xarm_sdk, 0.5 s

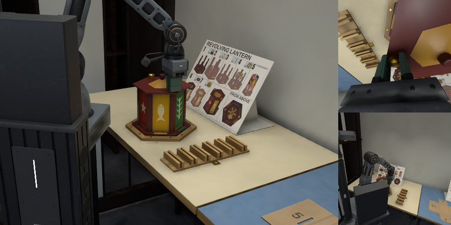R 172 -338 992, 0 -1 -100, 84 55 0, 22. Base. Camera -1200 -533 1449, 92 14 -37, 16 -99 2
arm.set_servo_cartesian([171.7, -338.1, 992.3, -180.0, 0.4, 123.3])
arm.set_gripper_position(202)
base.move(0.0, 0.0, 0.0)

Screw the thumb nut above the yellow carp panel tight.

arm.set_servo_cartesian([171.3, -338.1, 992.2, -180.0, 0.4, 149.0])
arm.set_gripper_position(338)
base.move(-0.1, 0.0, 0.0)
